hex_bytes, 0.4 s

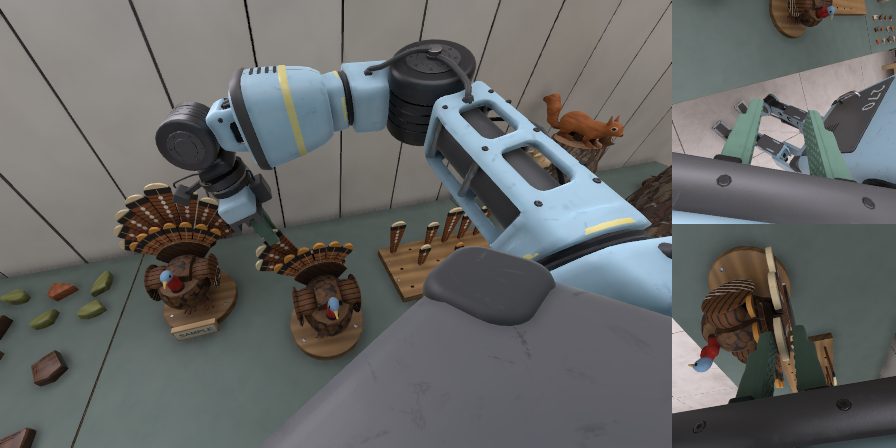R -123 335 351, 32 94 9, -27 0 96, 17. L -356 174 -59, 54 71 45, 84 -48 -24, 37. Base. Head -40 42. Camera 584, 0 66 75, 100 0 0

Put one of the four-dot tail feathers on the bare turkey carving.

7C9815700800800800D8F800800800800800800A8C800800800800800
